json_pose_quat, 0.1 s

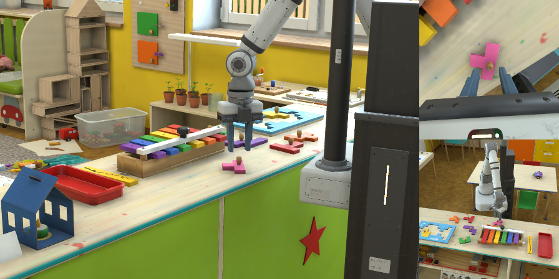R -23 420 63, 0 0 -100, 66 -75 0, 36. Base. Camera -1676 -241 562, 88 40 -26, 42 -91 2
{"arm": {"position": [-0.023, 0.420, 0.063], "rotation": [0.002, 0.935, 0.355, -0.002], "gripper": 0.036}, "base": [0.000, 0.000, 0.000]}

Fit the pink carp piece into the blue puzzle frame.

{"arm": {"position": [-0.023, 0.419, 0.058], "gripper": 0.030}}
